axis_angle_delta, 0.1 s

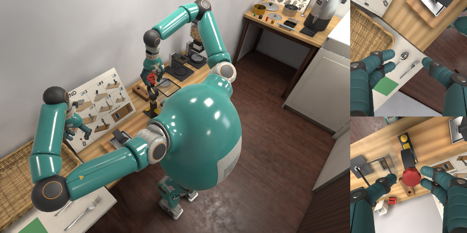R 309 -51 318, 1 2 -100, 32 95 2, 39, tips 0 -29 146, 12 27 146, -12 27 147. L 295 383 303, 1 0 -100, -79 -61 0, 44, tips 0 31 146, 12 -30 147, -12 -30 147. Base. Camera -299 487 1059, 40 -48 -79, -73 -68 4

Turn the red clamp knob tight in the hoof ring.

right position: 0.1 0.0 0.0; rotation: 0.00 0.00 1.00 29.0; thumb: 0.0 0.0 0.0; index: 0.0 0.0 0.0; middle: 0.0 0.0 0.0
left position: 0.0 0.0 0.0; gripper: 4.4; thumb: 0.0 0.0 0.0; index: 0.0 0.0 0.0; middle: 0.0 0.0 0.0
base: 0.0 0.0 0.0
